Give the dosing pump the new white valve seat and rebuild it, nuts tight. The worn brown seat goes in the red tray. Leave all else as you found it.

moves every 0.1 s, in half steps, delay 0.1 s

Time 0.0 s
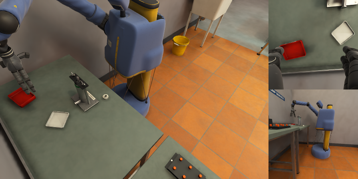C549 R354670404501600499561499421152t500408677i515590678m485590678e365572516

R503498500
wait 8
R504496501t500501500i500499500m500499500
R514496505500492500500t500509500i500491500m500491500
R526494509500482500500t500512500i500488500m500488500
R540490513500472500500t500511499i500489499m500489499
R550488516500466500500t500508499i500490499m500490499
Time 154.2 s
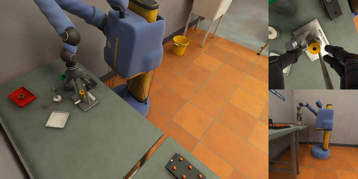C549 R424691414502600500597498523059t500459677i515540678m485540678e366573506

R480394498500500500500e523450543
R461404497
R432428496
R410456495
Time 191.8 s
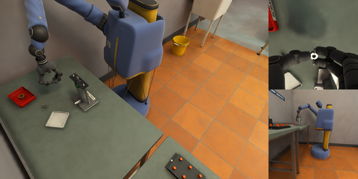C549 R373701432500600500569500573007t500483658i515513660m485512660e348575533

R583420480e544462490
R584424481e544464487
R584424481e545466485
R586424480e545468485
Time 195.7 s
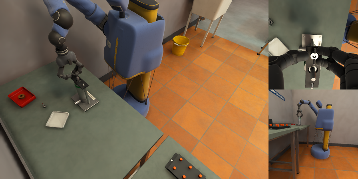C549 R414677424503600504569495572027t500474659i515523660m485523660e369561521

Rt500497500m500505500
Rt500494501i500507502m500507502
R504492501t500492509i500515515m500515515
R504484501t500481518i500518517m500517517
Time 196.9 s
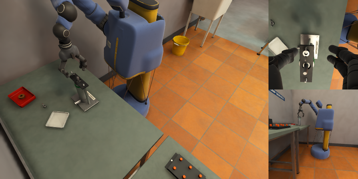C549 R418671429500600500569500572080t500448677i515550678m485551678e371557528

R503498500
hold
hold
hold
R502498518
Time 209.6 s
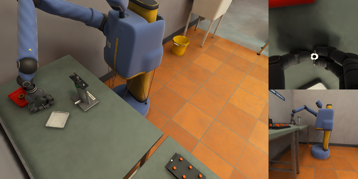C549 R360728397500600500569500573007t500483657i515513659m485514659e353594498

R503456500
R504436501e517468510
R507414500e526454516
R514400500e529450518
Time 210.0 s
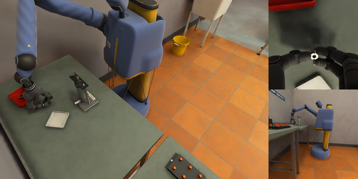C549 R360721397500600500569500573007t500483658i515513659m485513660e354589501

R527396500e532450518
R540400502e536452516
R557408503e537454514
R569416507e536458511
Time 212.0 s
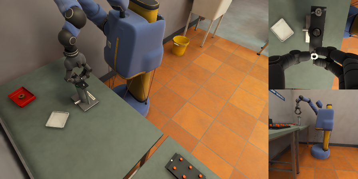C549 R433668404500600500569500572007t500483658i515513659m485513660e387558505

R503520502
R503504502
hold
hold
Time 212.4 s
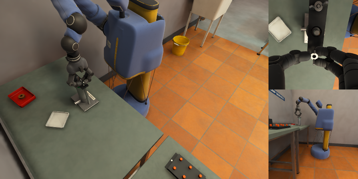C549 R434673404500600500569500572007t500483658i515513659m485513660e385561503

R502502501
R503506502500500497500
R503510502
R502512501
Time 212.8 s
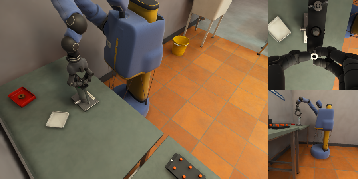C549 R434674405502600500569499572007t500483658i515513659m485513660e383562503

R503512500
R503510500e503504495
R503506500
hold
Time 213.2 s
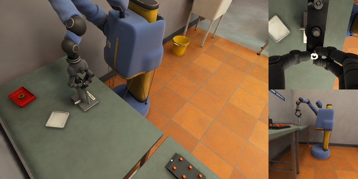C549 R434677405502600500569499572007t500483658i515513660m485513660e383563503

hold
Rt500503498i500497499m500496497
Rt500501500i500499500m500499500
Rt500499500i500501500m500501500
Rt500498500i500502500m500502500
Rt500496500i500503500m500503500
Rt500495500i500504500m500504500
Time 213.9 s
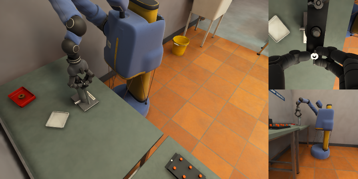C549 R434677405502600500569499572010t500482658i515515660m485515660e383563503

Rt500488501i500513500m500514500
Rt500489500i500514500m500514500
hold
hold
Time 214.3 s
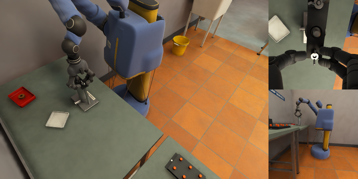C549 R434677405502600500569499572035t500470659i515528660m485528660e383563503

Rt500494502i500507503m500508503
R503492500t500491509i500515516m500515516
R503484502t500481518i500518517m500518517
R507480507
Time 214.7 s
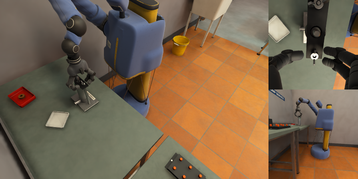C549 R434677405502600500569499572051t500464662i515537666m485538667e383563503

R509480511500500503500i500506504m500506504
R513480516t500496502m500502501
R517482522t500500499
R517488522502500501500
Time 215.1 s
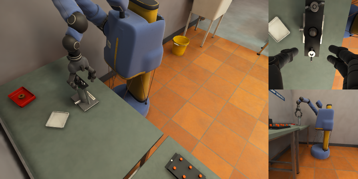C549 R435673407501600500569500572081t500447678i515551678m485551678e385560505

R513494516
hold
R503498502
hold
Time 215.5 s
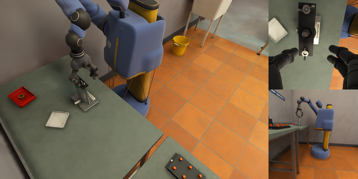C549 R438671410500600500569500572080t500449677i515551678m485551678e385559507

hold
R502496518
R503496537
R510496549
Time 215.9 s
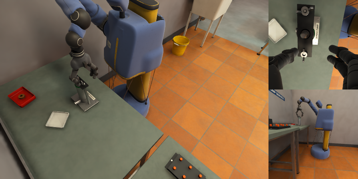C549 R437671413500600501569500572080t500449677i515551678m485551678e384559507

R524498546
R544498531e502494504
R561500511e520496485
R558500480e534500466
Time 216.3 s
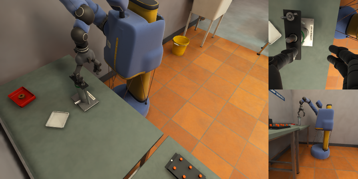C549 R443671420500600500569500572082t500446677i515551678m485551678e381558512

R541500453500500500500t500503500
R510498441
R479500446
R452500471t500498500
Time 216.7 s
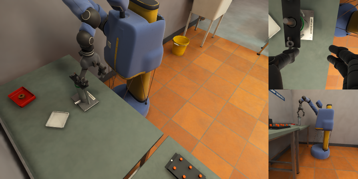C549 R448671411500600501569500572077t500452676i515551678m485551678e389559503

R442498498t500496500
R452498530
R473498552t500496500e465494542
R504498560t500498500e476492537
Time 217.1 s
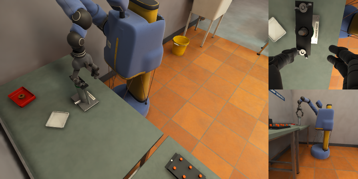C549 R439671412500600500569500572081t500447676i515551678m485551678e384559507

R535498552e491494520
R555500522e511498491
R562500492t500503500
R548500460t500504500
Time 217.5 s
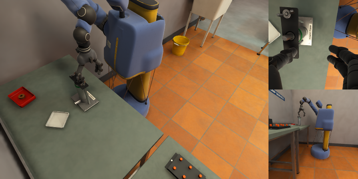C549 R447671420500600500570500572083t500445676i515551678m485551678e384557509

R523500443t500504500
R489500443
R461500458t500499501
R445498488
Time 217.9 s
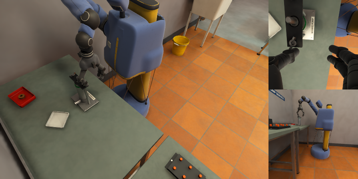C549 R447672410500600501569500572077t500451676i515551678m485551678e389559503

R444498519t500496501e470498532
R465498546e467492543
R492498560t500497500
R525498555
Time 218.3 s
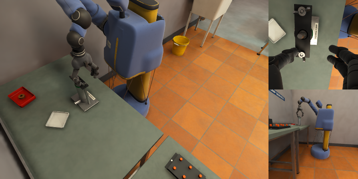C549 R438672414500600500569500572082t500446677i515551678m485551678e384558508

R548498536t500501499
R560500501t500503499
R557500472t500504499
R533500447t500504500
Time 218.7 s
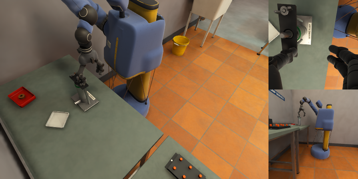C549 R447672420500600500570500572083t500446676i515551678m485551678e383558510

R501500440t500503500e530506465
R469498451
R449498476t500498500
R444498509t500496500
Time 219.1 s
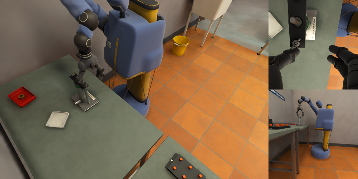C549 R446672409500600501569500572076t500452676i515551678m485551678e389559503

R456500538t500495500
R484500557t500496500
R511498560t500498500
R541498542e501492513
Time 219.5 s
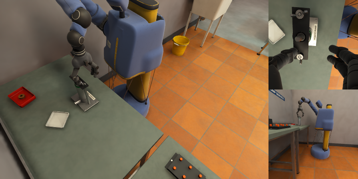C549 R439672418500600500569500572084t500445676i515551678m485551678e381558511

R560498516t500503500
R560500481
R544500455t500505501
R510500441
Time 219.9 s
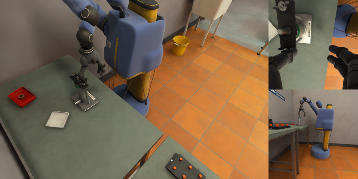C549 R448672418500600500570500572081t500447676i515551678m485551678e385557509

R481498444
R454500468
R445498495t500497500
R450498528t500496500e469496537
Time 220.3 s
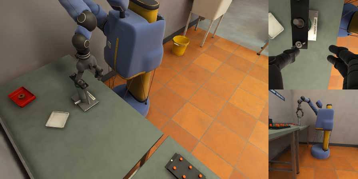C549 R442672409500600501569499572077t500451677i515551678m485551678e387559504

R470498552t500496500
R500498559t500497500
R526498550
R538498529t500502499
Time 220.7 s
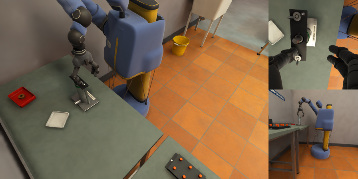C549 R440672419500600499569500572085t500444677i515551678m485551678e381558512

R539500511
R533498499t500506499
R526498494t500509500
Rt500512500
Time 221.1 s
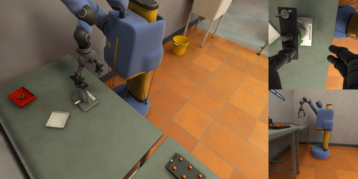C549 R444672421500600500571500571089t500440676i515551678m485551678e383558511

R516498494t500514500
Rt500515500
R515498496t500517500
Rt500518500
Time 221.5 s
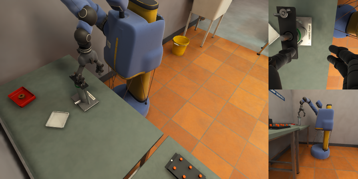C549 R444672421500600500572500570088t500441676i515551678m485551678e383558510

Rt500519499
Rt500520499
Rt500521499
Rt500521499
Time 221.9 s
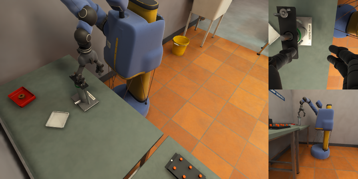C549 R444672420500600500572500569086t500442677i515551678m485551678e383558510

R506498499t500522498
R493498503t500523498
R485498504t500521498
R478496499t500504500i500501500m500501500e491496513
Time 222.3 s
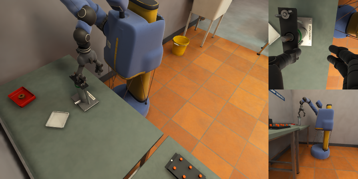C549 R443672421500600500571500571068t500461675i515551678m485551678e382558511

R481484496t500479502i500509500m500510500
R492466497t500475502
R501440496t500481500i500507500
R501416491
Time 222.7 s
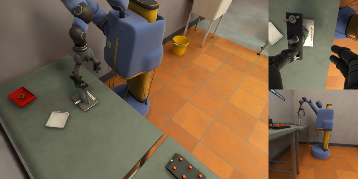C549 R440668420500600500569500572093t500443677i515558678m485559678e382556514

R500402476e551462522
R499400460e565462512
R500418456
R499446463
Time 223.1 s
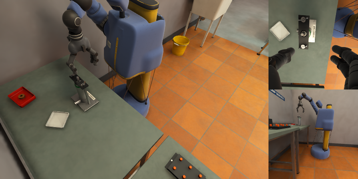C549 R439646414500600500569500572099t500438676i515560678m485560678e394548519

R498472479
R500490493
hold
hold
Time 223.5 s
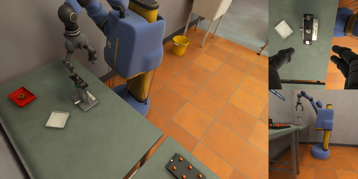C549 R439643411500600500569500572099t500438676i515560678m485560678e397547518

hold
hold
hold
hold
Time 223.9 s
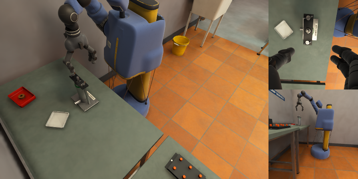C549 R439643411500600500569500572099t500438676i515560678m485560678e398547518

hold
hold
hold
hold
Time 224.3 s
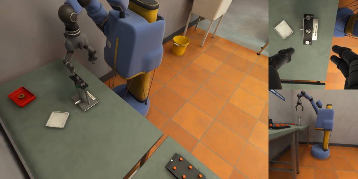C549 R439643411500600500569500572099t500438676i515560678m485560678e398547518

done
